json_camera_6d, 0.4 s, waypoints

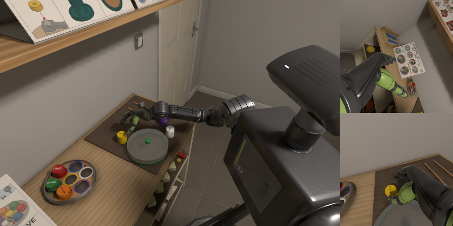R -224 72 985, -62 77 16, -54 -57 62, 54, tips 15 12 125, 24 82 125, 7 81 125, -10 41 66, -21 39 60. L 4 418 274, -63 -45 63, 73 -61 30, 96, tips 15 12 123, 21 -106 124, 4 -106 125, -13 -107 122, -28 -104 102. Base. Camera 795, 4 -76 -64
{"right": {"position": [-0.224, 0.072, 0.985], "rotation": [-0.570, -0.299, -0.766, -0.539, -0.567, 0.622], "gripper": 0.054, "thumb": [0.015, 0.012, 0.125], "index": [0.024, 0.082, 0.125], "middle": [0.007, 0.081, 0.125], "ring": [-0.010, 0.041, 0.066], "little": [-0.021, 0.039, 0.060]}, "left": {"position": [0.004, 0.418, 0.274], "rotation": [-0.250, -0.656, -0.712, 0.734, -0.608, 0.303], "gripper": 0.096, "thumb": [0.015, 0.012, 0.123], "index": [0.021, -0.106, 0.124], "middle": [0.004, -0.106, 0.125], "ring": [-0.013, -0.107, 0.122], "little": [-0.028, -0.104, 0.102]}, "base": [0.000, 0.000, 0.000]}

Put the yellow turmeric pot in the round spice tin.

{"right": {"position": [-0.244, 0.111, 1.004], "rotation": [-0.570, -0.299, -0.766, -0.539, -0.567, 0.622], "gripper": 0.054, "thumb": [0.015, 0.013, 0.125], "index": [0.024, 0.082, 0.125], "middle": [0.007, 0.081, 0.125], "ring": [-0.010, 0.041, 0.066], "little": [-0.021, 0.039, 0.060]}, "left": {"position": [0.004, 0.418, 0.274], "rotation": [-0.249, -0.656, -0.713, 0.734, -0.608, 0.303], "gripper": 0.096, "thumb": [0.015, 0.012, 0.123], "index": [0.021, -0.106, 0.124], "middle": [0.004, -0.106, 0.125], "ring": [-0.013, -0.107, 0.122], "little": [-0.028, -0.104, 0.102]}, "base": [0.000, 0.000, 0.000]}
